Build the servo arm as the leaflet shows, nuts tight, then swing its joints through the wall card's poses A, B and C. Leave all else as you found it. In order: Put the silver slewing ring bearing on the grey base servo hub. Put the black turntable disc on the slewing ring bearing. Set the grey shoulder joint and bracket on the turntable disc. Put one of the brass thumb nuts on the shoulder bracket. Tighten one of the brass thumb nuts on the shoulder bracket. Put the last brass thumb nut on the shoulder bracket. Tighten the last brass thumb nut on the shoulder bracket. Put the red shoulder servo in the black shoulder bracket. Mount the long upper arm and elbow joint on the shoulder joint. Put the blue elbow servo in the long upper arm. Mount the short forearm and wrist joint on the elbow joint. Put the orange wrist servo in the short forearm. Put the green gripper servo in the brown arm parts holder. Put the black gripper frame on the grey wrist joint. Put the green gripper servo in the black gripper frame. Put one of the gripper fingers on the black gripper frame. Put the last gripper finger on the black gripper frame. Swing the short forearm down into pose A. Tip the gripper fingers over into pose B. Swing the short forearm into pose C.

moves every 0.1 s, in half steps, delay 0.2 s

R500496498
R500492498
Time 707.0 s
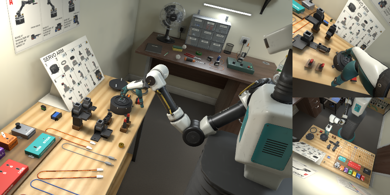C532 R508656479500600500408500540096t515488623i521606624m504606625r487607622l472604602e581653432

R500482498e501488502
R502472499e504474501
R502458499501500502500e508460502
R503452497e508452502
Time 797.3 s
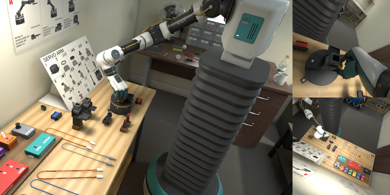C532 R492662490501600500583499444009t516530624i516563626m507543571r490540563l479539557e529586545

Rm500500497l500500498
Rm500500497r500500497l500500498
hold
Rm500500497r500501497l500501498
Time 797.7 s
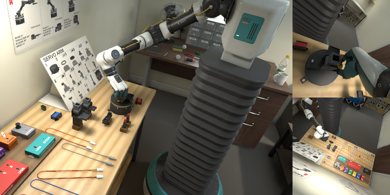C532 R492662490501600500583499444009t516530624i516563626m507544567r490540560l479540554e529586545

hold
Rm500500497l500501498
Rm500501498r499501499
hold
hold
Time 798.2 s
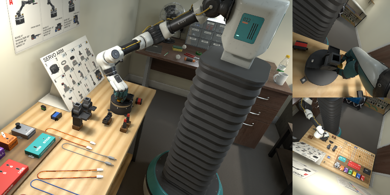C532 R492662490501600500583499444009t516530624i516563626m507544564r490541557l478541552e529586545

Rm500501499r500501499l500501499
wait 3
Rt501509498i501491498m500500501r500500501l500500501
Rt500498500i500502500m500500502r500499502
Rt500495500i501505500m500500503l500499502
Rt495496500i505503500r500499502
Rt489500500i510499500m500500502r500500502l501499502
Rt486505500i513495500m500499502r500500502
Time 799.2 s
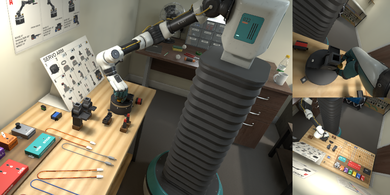C532 R492662490500600500583499444015t515526624i517567626m507545565r490541558l478541553e529586545

Rt488507500i511493500r500500502
Rt496508500i504492499m500500502l500500501
Rt505511499i497489498r500500501
Rt510513498i493486496r500500501l500500501
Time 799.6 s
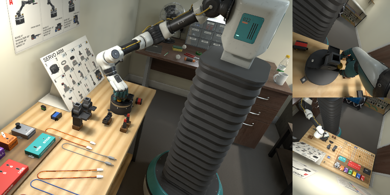C532 R492662489500600499583499444006t500532624i531562626m507545568r490541560l478541554e529586545

Rt511508499i494490497
hold
Rt511507499i494491497m500500501
Rt512507498i494491496r500500501
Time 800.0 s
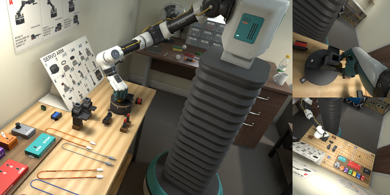C532 R492662489501600500583499444001t503536624i527558626m507545568r490541561l478541555e529586545

Rt513507498i494491496
Rt513509497i494490496
Rt513510497i494489496l501500501
Rt512512496i495488496
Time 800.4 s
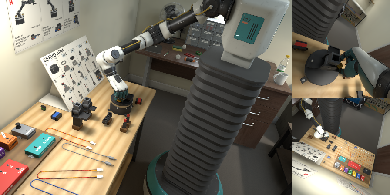C532 R492662490501600500583499444007t508531624i521562626m507545569r490541562l478541555e529586545

Rt511513496
Rt505500500i498500500
Rt503497500i499503500
Rt502495500i500504500
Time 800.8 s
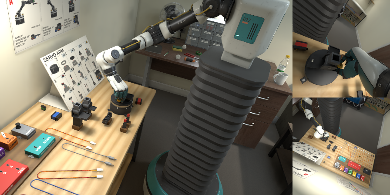C532 R492662490501600500583499444011t516529625i515564626m507545569r490541562l479541556e529586545

Rt498496499i502503499
Rt491499500i508500500
Rt485504500i513497500
Rt485507500i513493500
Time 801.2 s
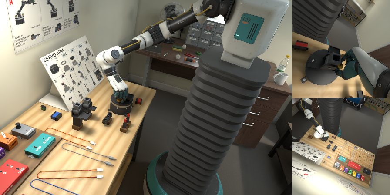C532 R492662490501600500583499444016t511526624i520567626m507545569r490541562l479541556e529586545

Rt492508499i508492499
Rt502510499i500490498
Rt508512499i494487497
Rt510512499i493486497
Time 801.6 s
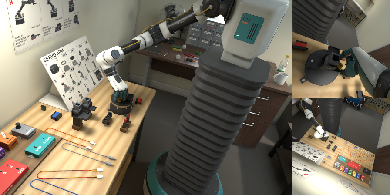C532 R492662489501600500583499444004t501534624i530560626m507545569r490541562l479541556e529586545

Rt510508499i494491497
Rt511507499
Rt512507498i495491496
Ri494491496
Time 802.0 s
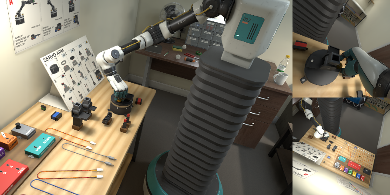C532 R492662490501600500583499444002t503535624i527559626m507545569r490541562l479541556e529586545

Rt513508497i494490496
Rt513510497i494490496
Rt513511497i495488496
hold
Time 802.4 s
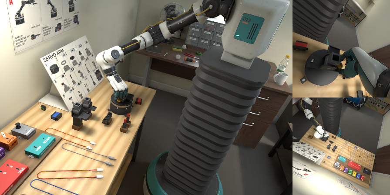C532 R492662490501600500583499444007t508531624i521562626m507545569r490541562l479541556e529586545

Rt510513496
Rt504498500i498501500
Rt503495500i499504500
Rt500495500
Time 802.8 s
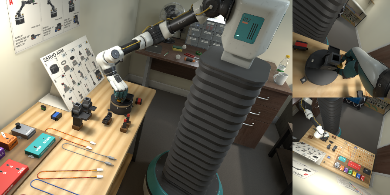C532 R492662490501600500583499444010t516530625i516564626m507545569r490541562l479541556e529586545

Rt494497499i505502499
Rt487502500i511498500
Rt484506500i514495500
Rt489508500i511493500
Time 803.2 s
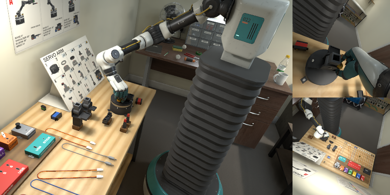C532 R492662490501600500583499444015t511526624i521567626m507545569r490541562l479541556e529586545

Rt498509500i503492499
Rt506512499i496488497
Rt510513498i493486496
Rt511508499i495490497
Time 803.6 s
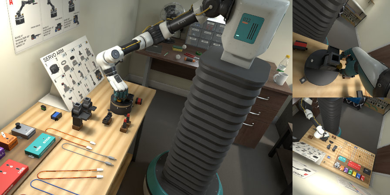C532 R492662489500600500583499444002t502535625i529559626m507545569r490541562l479541556e529586545

Ri495491497
Rt511507499i494491497
Rt512507498i494491496
Rt513508497i494490496
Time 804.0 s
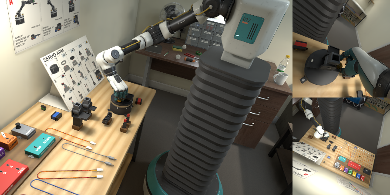C532 R492662489501600500583499444003t504534625i526559626m507545569r490541562l479541556e529586545

Rt513509497i494490496
Rt513511496i494489496
Rt512512496i495488496
hold
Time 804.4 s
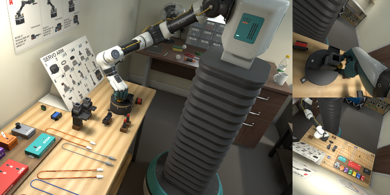C532 R492662490501600500583499444008t510531624i519562626m507545569r490541562l479541556e529586545

Rt504499500i498501500
Rt503496500i500503500
Rt502495500i500504500
Rt497497500i503502500
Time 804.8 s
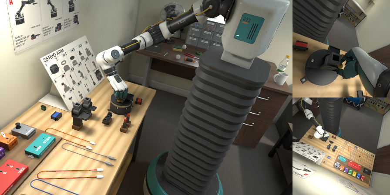C532 R492662490501600500583499444012t516528624i515565626m507545569r490541562l479541556e529586545

Rt490500500i509500500
Rt485505500i514496500
Rt486507500i513493500
Rt493508500i506492499
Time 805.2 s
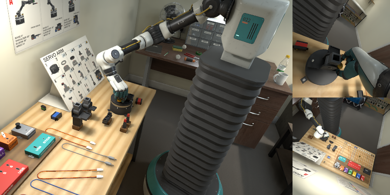C532 R492662490501600500583499444014t508527625i524566627m507545569r490541562l479541556e529586545

Rt503510499i498490498
Rt509513498i493486496
Rt511509499
hold
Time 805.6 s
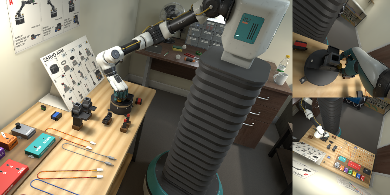C532 R492662489500600500583499444001t502535624i529558626m507545569r490541562l479541556e529586545

Rt511507499i495491497
Rt511507498i494491496
Rt512508498i493491496
Rt513509497i494490496
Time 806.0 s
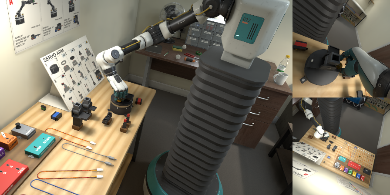C532 R492662489501600500583499444003t504534624i526559626m507545569r490541562l479541556e529586545

Rt513510497i494489496
Rt512511496i495488496
Rt511513496
Rt506500500i498500500
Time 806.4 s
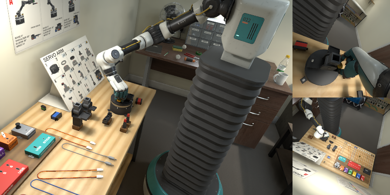C532 R492662490501600500583499444009t511530625i518563626m507545569r490541562l479541556e529586545

Rt504498500i499502500
Rt502495500i499504500
Rt499496499i501503499
Rt492498500i506501500
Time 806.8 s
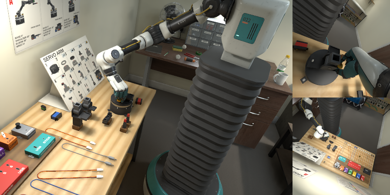C532 R492662490501600500583499444013t517528625i515566626m507545569r490541562l479541556e529586545

Rt486503500i512497500
Rt485507500i514494500
Rt490508499i509493499
Rt499510500i501491499
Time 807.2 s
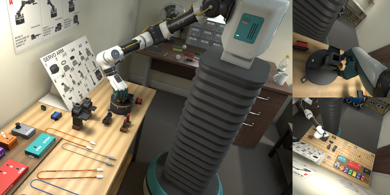C532 R492662490500600500583499444012t504528625i527564626m507545569r490541562l479541556e529586545

Rt507512499i495488497
Rt510512498i493486496
Rt511507499i495490497
Ri495491497
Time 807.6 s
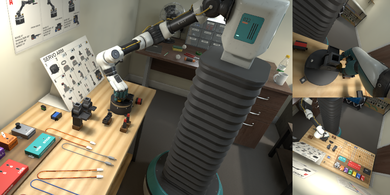C532 R492662489500600500583499444001t502536624i528558626m507545569r490541562l479541556e529586545

Rt512507499i495491497
Rt512507498i494491496
Rt513508497i494490496
Rt513509497i494490496
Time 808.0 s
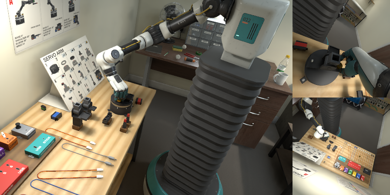C532 R492662490501600500583499444005t505533624i524560626m507545569r490541562l479541556e529586545

Rt513511497i495489496
Rt512512496i496488496
hold
Rt505499500i498501500
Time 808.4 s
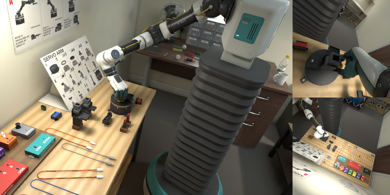C532 R492662490501600500583499444009t513530625i517563626m507545569r490541562l479541556e529586545

Rt502496500i499504500
Rt500495500
Rt495497500i504502500
Rt489501500i510499500
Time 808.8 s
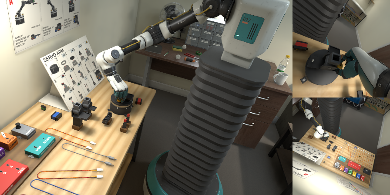C532 R492662490501600500583499444014t517527624i515567626m507545569r490541562l479541556e529586545

Rt485505500i514495500
Rt487507500i512493500
Rt496509500i505492499
Rt505511499i497489497
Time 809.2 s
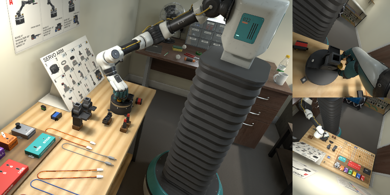C532 R492662489500600499583499444008t500531625i530563627m507545569r490541562l479541556e529586545

Rt510513498i493486496
Rt511508499i494490497
hold
Rt511507499i495491497
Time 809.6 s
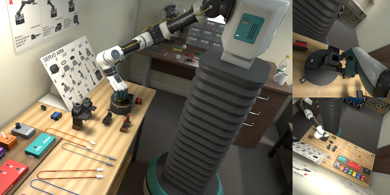C532 R492662489501600500583499444001t503536624i528558626m507545569r490541562l479541556e529586545

Rt512507498i494491496
Rt512508497i493491496
Rt513509497i494490496
Rt513511497i495489496
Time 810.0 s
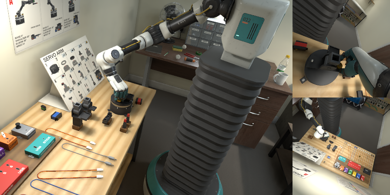C532 R492662490501600500583499444006t506532624i522561626m507545569r490541562l479541556e529586545

Rt512512496i496488496
hold
Rt505500500i497500500
Rt503497500i498503500
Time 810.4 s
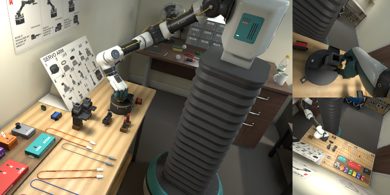C532 R492662490501600500583499444009t514530624i516563626m507545569r490541562l479541556e529586545

Rt502495500i498504500
Rt498496499i502503499
Rt491499500i508500500
Rt486504500i514497500
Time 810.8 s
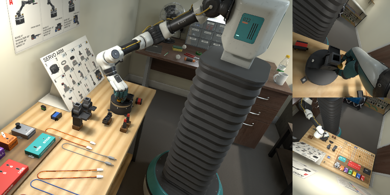C532 R492662490501600500583499444016t515525624i516567626m507545569r490541562l479541556e529586545

Rt486507500i514493500
Rt492508499i507492499
Rt501510499i499490498
Rt508512499i494487497
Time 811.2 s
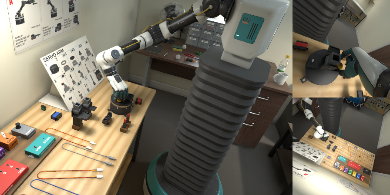C532 R492662489500600499583499444007t501531624i531562626m507545569r490541562l479541556e529586545

Rt510512499i493486497
Rt511507499i495491497
Ri495491496
Rt511507498i494491496
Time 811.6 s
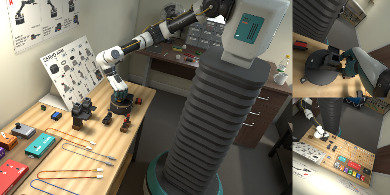C532 R492662489501600500583499444001t503536624i528558626m507545569r490541562l479541556e529586545

Rt512508498i494491496
Rt513509497i494490496
Rt513510497i494489496
Rt513511497i495489496
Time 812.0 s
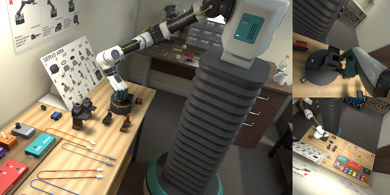C532 R492662490501600500583499444006t506532624i523561626m507545569r490541562l479541556e529586545

hold
Rt509513496i499487496
Rt504498500i498502500
Rt503495500i498504500
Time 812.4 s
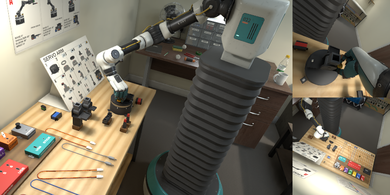C532 R492662490501600500583499444009t514530625i516563626m507545569r490541562l479541556e529586545

Rt501495500i500504500
Rt494497500i505502500
Rt488502500i512498500
Rt484506500i514494500
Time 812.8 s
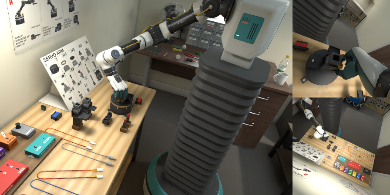C532 R492662490501600500583499444016t515525625i516567626m507545569r490541562l479541556e529586545

Rt489508499i510492499
Rt498509499i503492499
Rt506511499i496489498
Rt510512498i493486496
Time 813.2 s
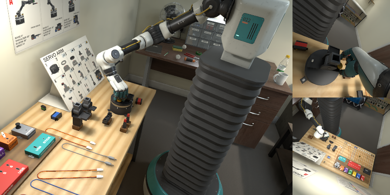C532 R492662489501600500583499444004t501534624i530560626m507545569r490541562l479541556e529586545

Rt510508500i494490497
Rt510507499
Rt511507499i495491497
Rt512508498i495491496
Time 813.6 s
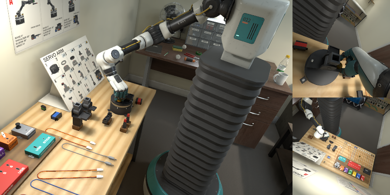C532 R492662489501600500583499444002t503535624i527559626m507545569r490541562l479541556e529586545

Rt513508498i494490496
Rt513509497i494490496
Rt513510497i494489496
Rt512512496i495488496
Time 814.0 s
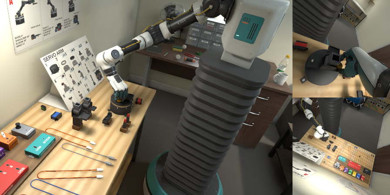C532 R492662490501600500583499444007t507532624i522562626m507545569r490541562l479541556e529586545

hold
Rt505499500i498501500
Rt503496500i499503500
Rt502495500i500504500
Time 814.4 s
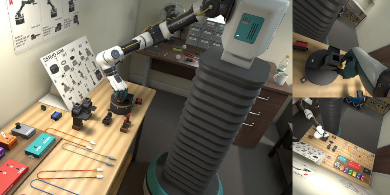C532 R492662490501600500583499444010t515530625i515564626m507545569r490541562l479541556e529586545

Rt497497499i503502499
Rt490500500i509500500
Rt485505500i514496500
Rt486507500i513493500
